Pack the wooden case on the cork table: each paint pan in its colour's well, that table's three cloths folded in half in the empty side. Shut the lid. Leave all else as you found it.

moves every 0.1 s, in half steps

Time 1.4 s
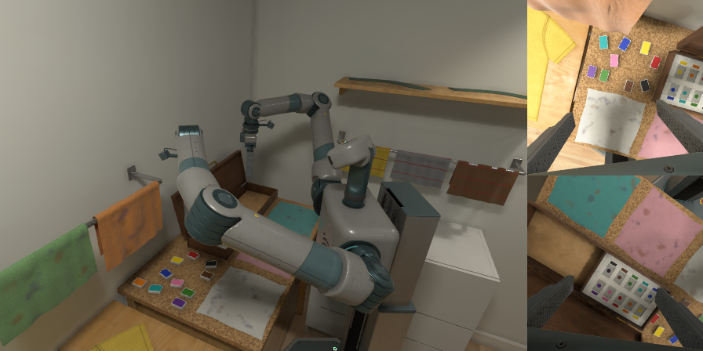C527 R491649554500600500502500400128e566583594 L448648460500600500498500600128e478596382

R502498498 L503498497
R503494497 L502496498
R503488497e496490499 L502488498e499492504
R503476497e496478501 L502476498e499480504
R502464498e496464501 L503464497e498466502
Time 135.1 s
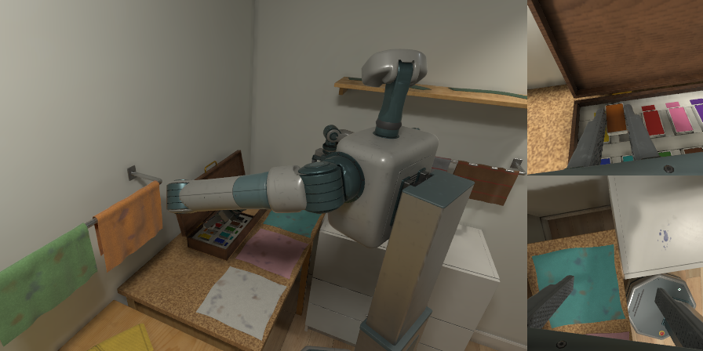C527 R584681586500600500575500434128e667632580 L446707530434570528539500592029e444625448

L514536526
L506532511
L502524502
hold
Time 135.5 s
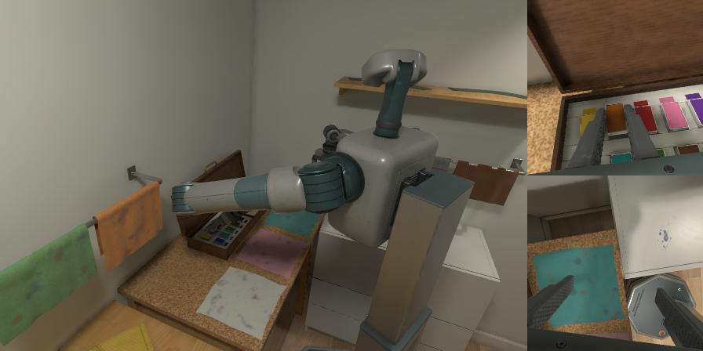C527 R584681586500600500575500434128e667632580 L447713533434569528539500592029e447629451

hold
hold
hold
L501504496
L503510495
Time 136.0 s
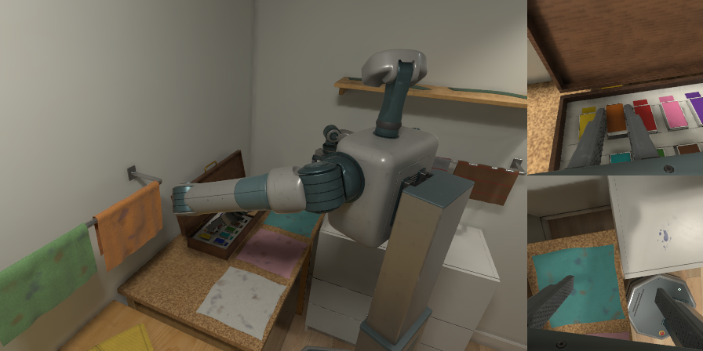C527 R584681586500600500575500434128e667632580 L448713533434570529540500592029e447629451

L503516495
L501516496e508508509
L499516496
L499512496
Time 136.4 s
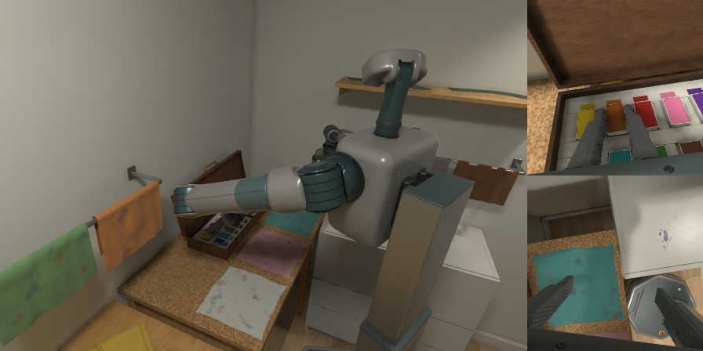C527 R584681586500600500575500434128e667632580 L448716533434569529540500592029e448630452

L500508498500498500500
L500504498
L500502498
hold
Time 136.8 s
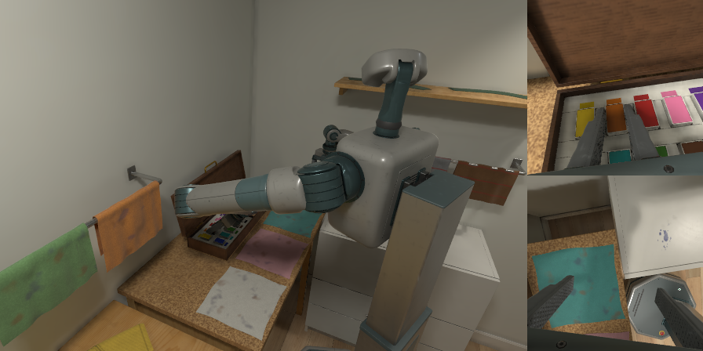C527 R584681586500600500575500434128e667632580 L448717533434569528539500592029e449631452

hold
hold
L502498498500500500510
L502498498500500500508
hold
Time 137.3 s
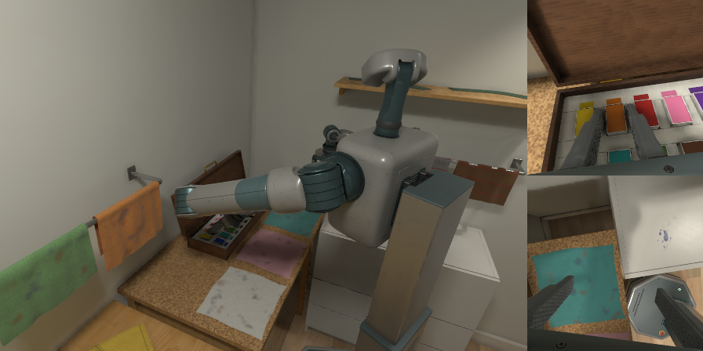C527 R584681586500600500575500434128e667632580 L448717533434569528539500592037e449631452

hold
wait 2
R498500498500500500496 L501490496
R494502501500500500486e493490508 L503478495
R485508507e486488511 L509458494
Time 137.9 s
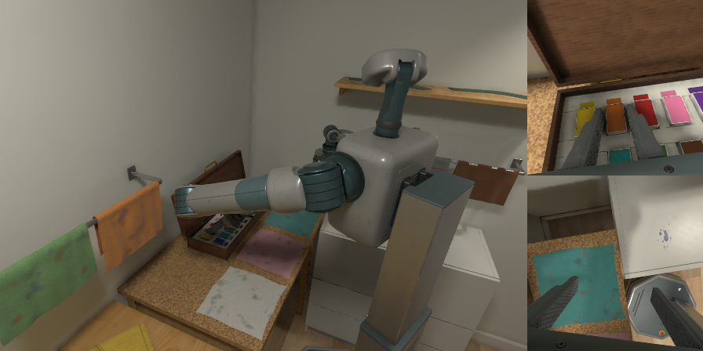C527 R583681586500600500575500434114e666632580 L448716533434569528539500592037e449631452

R480514512500500500492e483480516 L517442494500504500500
R475518518500498500500 L535442501493512497500
R473522518500496500495 L553452509487522497503e494462518
R475522518502494500500 L568470520482532494500e500464529
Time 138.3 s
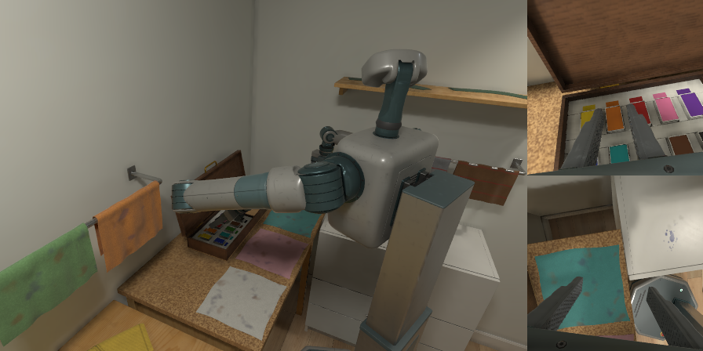C527 R579685589500600500576500435101e663630582 L454707533437571530545503589040e447625454

R479522517502492500496 L577486524480538492500e505468534
R481522514502490502500 L577494526478540491500e507472533
R483520514500490500495 L581500526478540491500e512476536
R484520512500492500500 L580500528478540491500e515476540
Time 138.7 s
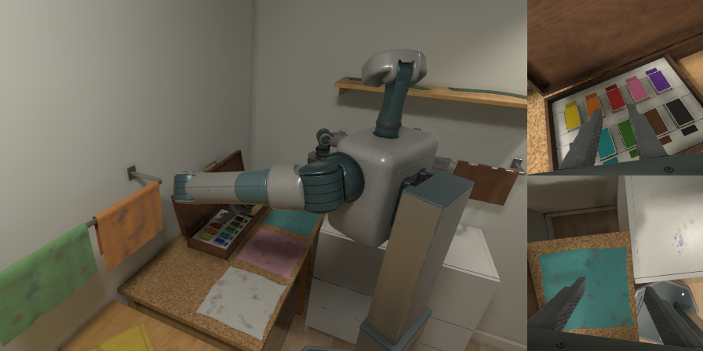C527 R576688592500600500579500439092e660632583 L466707538447578534564510576040e448620459

R484520512500492500496 L581502526478540491500e514478538
R482520512502492500500 L579500526478540491500e517476541
R480520512502492502495 L579500526478540491503e517476541
R480520512500492500500 L581500524478540491500e522478544
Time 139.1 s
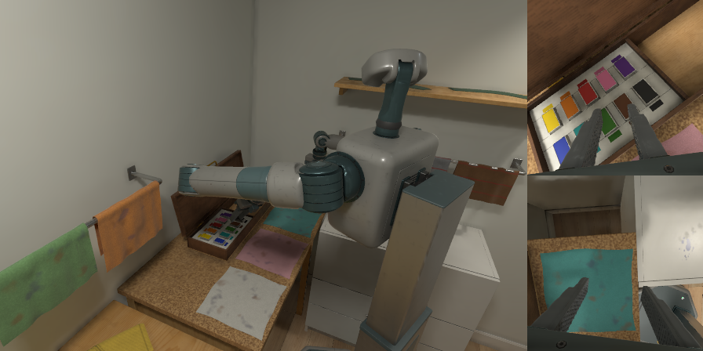C527 R574692594500600500582500442083e658633583 L477707542457584534578515561041e450618464

R482520512500492500496 L579500524478540491503e521478542
R483520514500492500500 L581500524479540490500e527476547
R482520512502492500495 L581500524479540490500
R483520514502492500500 L580500522478540491500
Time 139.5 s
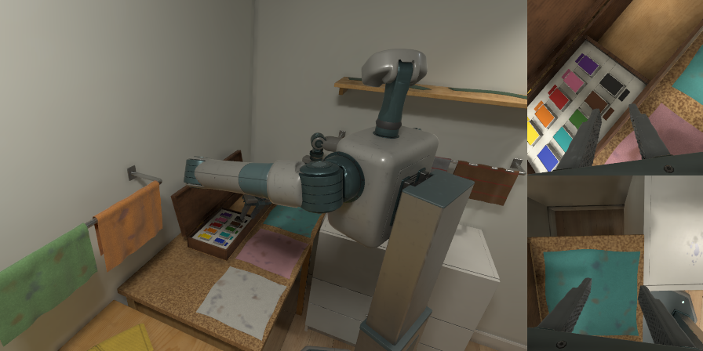C527 R571695597500600500584500446074e655635583 L490707546469590532590517541044e454614471

R482520512500490500496 L578500522478540491500
R482520512500490502500 L580500522478540491500
R482520512500490502495 L580500522478540491503
R483518514502492500500 L580498522478540491500
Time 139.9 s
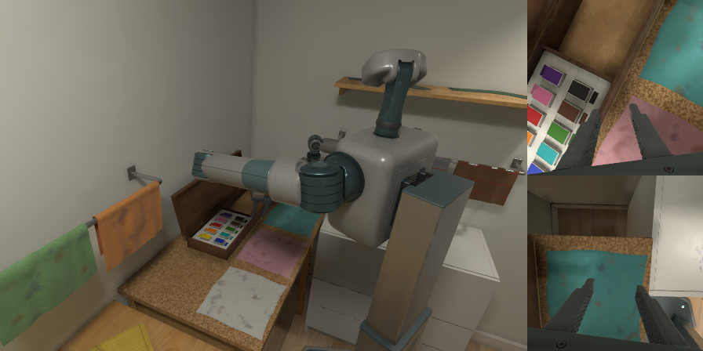C527 R568699599500600500587500450065e652637583 L502708550479594526597516518047e459611479

R483518514502492500496 L578498522478540491500e546486552
R482518512500492500500 L580498522479540490500e548488551
R482520512500492500495 L578498520479540490500
R482520512500492500500 L579498518479540490500
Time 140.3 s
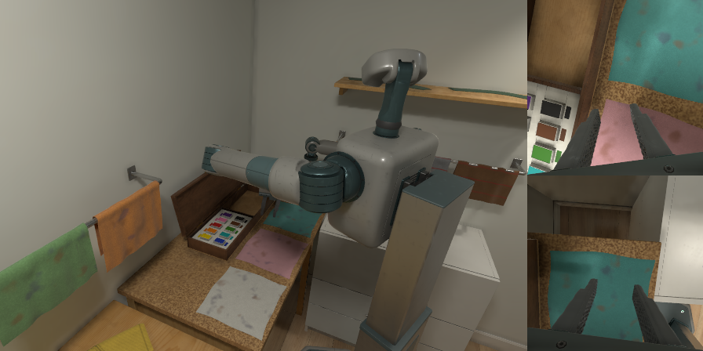C527 R565702601500600500589500454056e648638583 L515708554489598517599512495047e467609487

R482520512502492500496 L578498518478540491503
R482520512502492500500 L578498520478540491500
R482524512502492500500 L578502520478540491500
R483542514500494500500 L576524522482534492500
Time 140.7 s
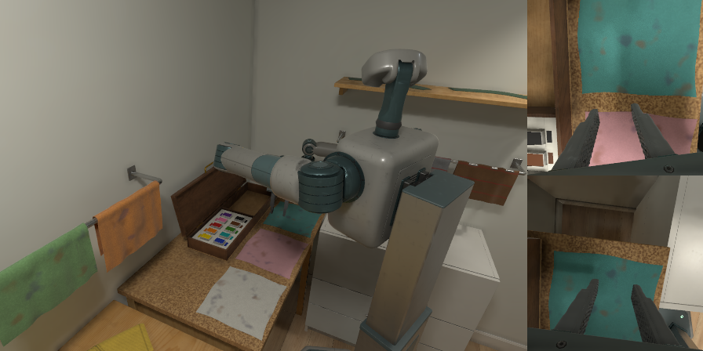C527 R563706604501600500591500458052e645639583 L527708558497600506596505472050e476610495

R483562514500494502500 L573548523487526495500
R484574512 L560564522e577552535
R486570509502498502497 L547566519498508498500e567550526
R491556506502500500497 L532554514e551540518
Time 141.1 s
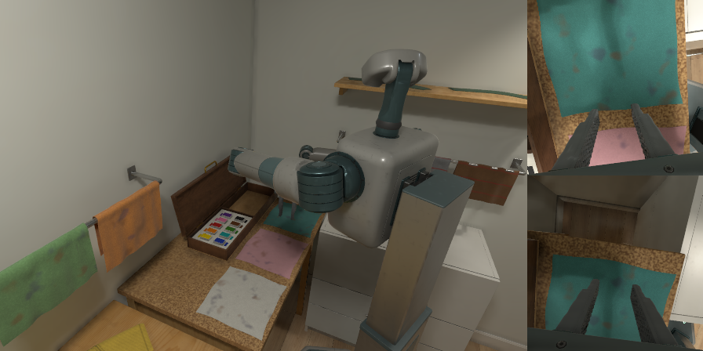C527 R560716606500600500592500461049e641643581 L537717562499600500592501461050e487617500

R494540499 L520540508
R496522499 L509522504
hold
R500500498
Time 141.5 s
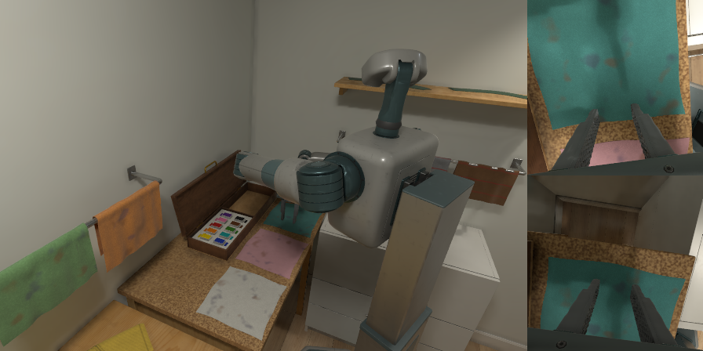C527 R559722607500600500592500460049e640645580 L540722563500600500592500461050e491621501

hold
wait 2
R500500498 L500500498
R500504498 L499504496
R500512498 L497512497
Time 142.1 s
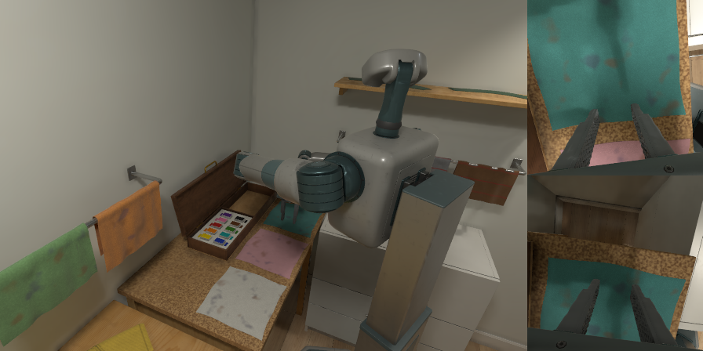C527 R559722607500600500592500460049e640646580 L540722563500600500592500461050e491621501

R501520496498498500500 L497520497
R501526496 L495528497
R501530496 L497530497
R502530498 L497530497
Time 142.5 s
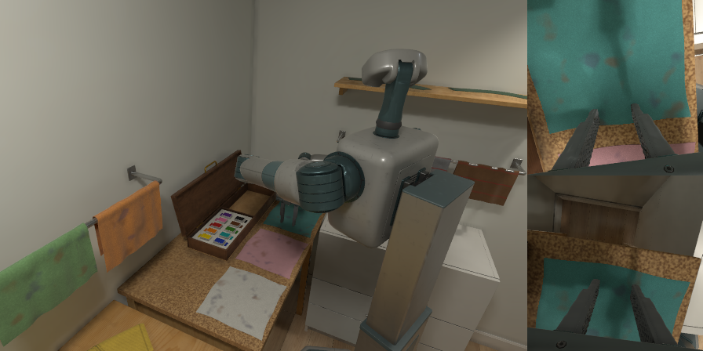C527 R559726607500600499592500461049e639647579 L539726563500600500592500460050e492624501

R502526498 L500526498
R500522498 L500520498
R500516498 L500516498
R500512498 L499512496500500500500
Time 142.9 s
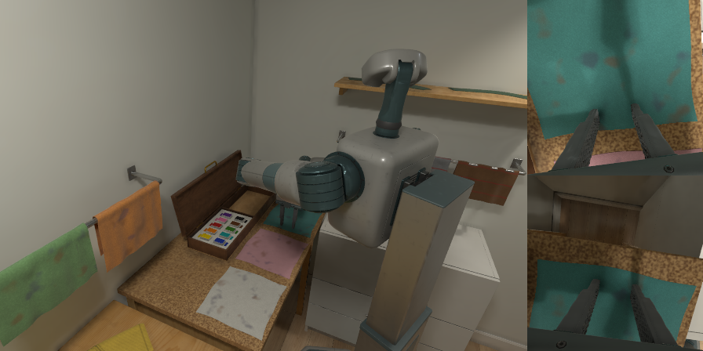C527 R559731607500600499592500461049e638649578 L539731563500600500592500460050e494627500

hold
hold
L500502498500500500497
R500500498
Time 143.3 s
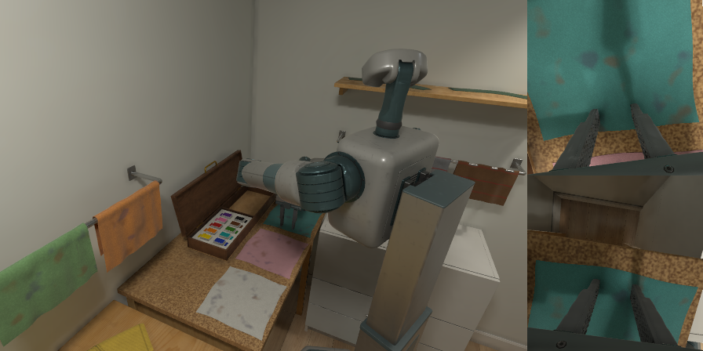C527 R559731607500600500592500461049e638649578 L539731563500600500592500460048e494627500

hold
hold
hold
hold
R500500498500500500494 L500502498500500500496
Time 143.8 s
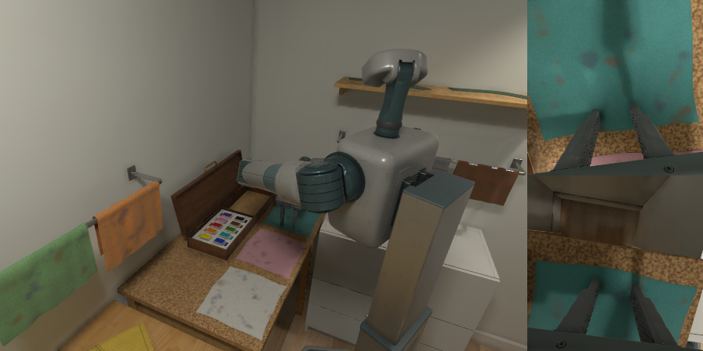C527 R559731607500600500592500461049e638649578 L539731563500600500592500460048e494627500

hold
hold
hold
R500500498500500502494 L501502496500500500492
hold
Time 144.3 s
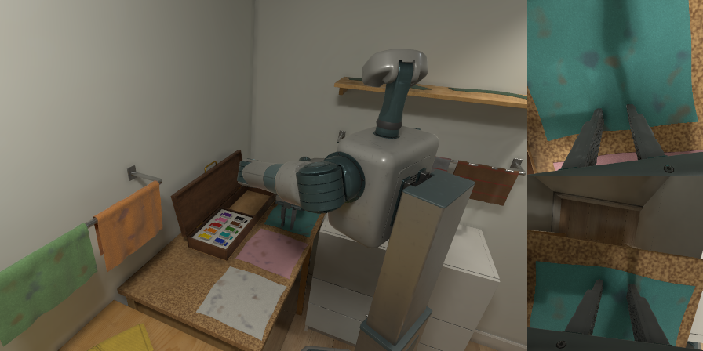C527 R559731607500600500592500461038e638649578 L539731563500600500592500460037e495627501

hold
R500500498500500500500
R500500498500500500493 L501502496500500500494
hold
